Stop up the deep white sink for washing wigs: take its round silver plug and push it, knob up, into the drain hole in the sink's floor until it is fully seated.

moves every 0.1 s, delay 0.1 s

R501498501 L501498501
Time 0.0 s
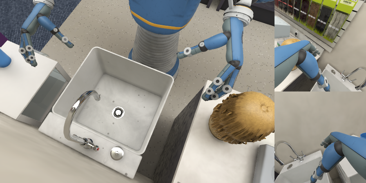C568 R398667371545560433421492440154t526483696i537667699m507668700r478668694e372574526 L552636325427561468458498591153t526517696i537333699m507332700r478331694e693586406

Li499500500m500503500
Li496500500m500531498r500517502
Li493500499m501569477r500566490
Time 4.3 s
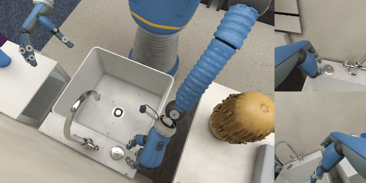C568 R398667371545560433421492440154t526483696i537667699m507668700r478668694e373574526 L489706260443582501500499600013t526453698i529398700m511430620r481435607e583590366

L468520502
L478517502
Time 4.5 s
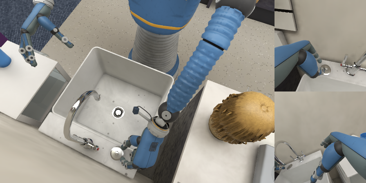C568 R398667371545560433421492440154t526483696i537667699m507668700r478668694e373574526 L483710260443582501500499600013t526453698i529398700m511430620r481435607e574594367

L488516503
L496513503
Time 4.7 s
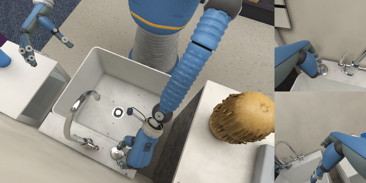C568 R398667371545560433421492440154t526483696i537667699m507668700r478668694e373574526 L478713260443582500500499600013t526453698i529398700m511430620r481435607e568597369

L501511503
L503507502
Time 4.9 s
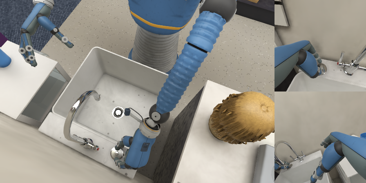C568 R398667371545560433421492440154t526483696i537667699m507668700r478668694e373574526 L476716260443582500499500600013t526453698i529398700m511430620r481435607e566600369

L504504503
hold
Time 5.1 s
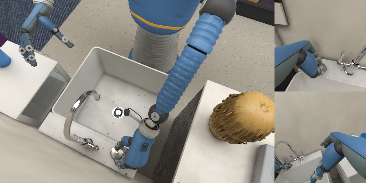C568 R398667371545560433421492440154t526483696i537667699m507668700r478668694e373574526 L476717259443582499499500600013t526453698i529398700m511430620r481435607e567601369

hold
Lt499495500i500505500
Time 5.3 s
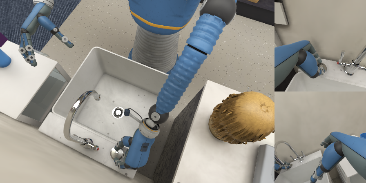C568 R398667371545560433421492440154t526483696i537667699m507668700r478668694e373574526 L476717259443582499499500600013t527453698i529398700m511430620r481435607e567602368

hold
Lt500495500i501506500
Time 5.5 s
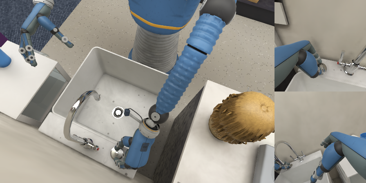C568 R398667371545560433421492440154t526483696i537667699m507668700r478668694e373574526 L476717259443582499499500600011t527452698i529401700m511430620r481435607e567602369

L503503503t500499500i501506500
Li501505500
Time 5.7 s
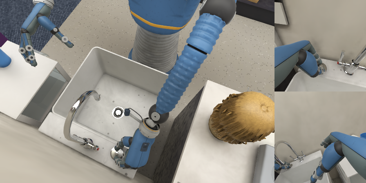C568 R398667371545560433421492440154t526483696i537667699m507668700r478668694e373574526 L476717260443582500499500600008t527451698i529404700m511430620r481435607e567601369

Li500506500
Lt499496499i500502499
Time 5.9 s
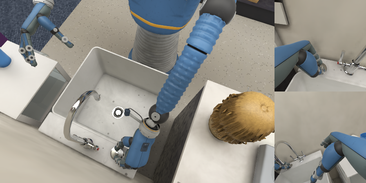C568 R398667371545560433421492440154t526483696i537667699m507668700r478668694e373574526 L476717259443582499499500600007t527452699i530407700m510430620r481435607e567601369

Lt500491498i501505498m500500498r500500498
Lt500486496i502509496m500501495r500500495
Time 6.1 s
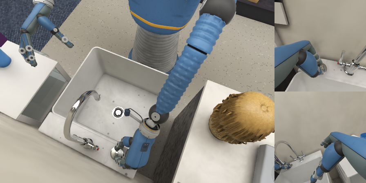C568 R398667371545560433421492440154t526483696i537667699m507668700r478668694e373574526 L476717259443582499499500600007t527452698i529408700m510430619r481435607e567601369

Lt500484496i502512496m500501495
L503501503t500486496i502512496m500500495r500500495
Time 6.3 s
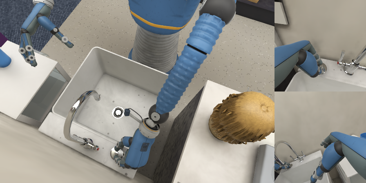C568 R398667371545560433421492440154t526483696i537667699m507668700r478668694e373574526 L476717260443582500499500600005t528450698i530408700m511430616r482435603e567602369

L504495503m500500495r500500495
L505489505m500500495r500499495
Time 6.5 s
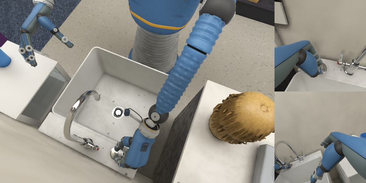C568 R398667371545560433421492440154t526483696i537667699m507668700r478668694e373574526 L476717260443582500499500600004t528449698i530408700m511430613r482435600e567602369

L506482511m500500495r500499496
L508479520500500500500t501490498i501511497m500500495r500499496
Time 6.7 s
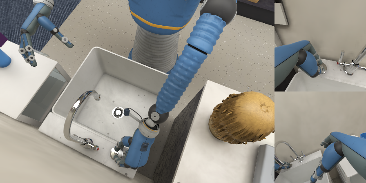C568 R398667371545560433421492440154t526483696i537667699m507668700r478668694e373574526 L476716260443582499499500600004t527449698i530408700m511430610r481435597e567601369

L510484530t501491498i501509497m500500495r500499496
L510491537t501490498i501511497m500500495r500499496
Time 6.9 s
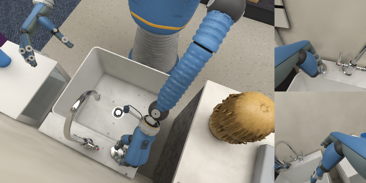C568 R398667371545560433421492440154t526483696i537667699m507668700r478668694e373574526 L477712262443582498498501600004t526449698i530408700m511430606r481434594e572597367

L510500543501503501500t502487497i502512496m500499496r500498497
L509504552m500498497
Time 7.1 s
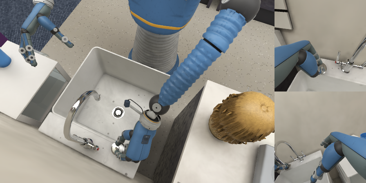C568 R398667371545560433421492439154t526483696i537667699m507668700r478668694e373574526 L478710267444583497497501600004t526449698i530408700m511430603r481433592e581595365

L509510562502505501500r500498499
L505523563502506501500
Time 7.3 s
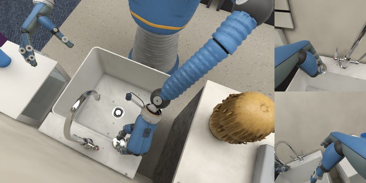C568 R398667371545560433421492440154t526483696i537667699m507668700r478668694e373574526 L479710274444583498498502600005t526449698i530408700m511428601r481432591e590595363

L499538558502507501500
L494554548503508501500
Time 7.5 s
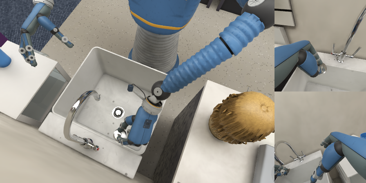C568 R398667371545560433421492439154t526483696i537667699m507668700r478668694e373574526 L480712284443582498500502600005t527449698i530408700m511428601r481431590e598596362

L490564541503508501500
L489566535502507501500
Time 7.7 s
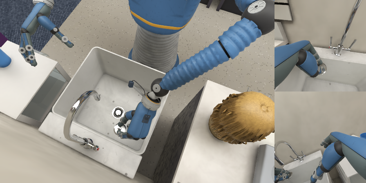C568 R398667371545560433421492440154t526483696i537667699m507668700r478668694e373574526 L478721292444583501504501600005t527449698i530408700m511428601r481431590e601602361

L489567534501507501500
L489566534501506501500
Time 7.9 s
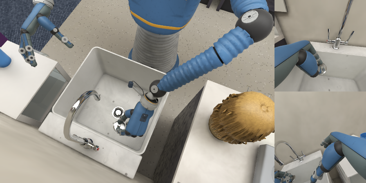C568 R398667371545560433421492440154t526483696i537667699m507668700r478668694e373574526 L476732297444583504508501600005t527449698i530408700m511428601r481431590e600610360

L488566535501506501500e489568504
L488567534500506501500e490568508
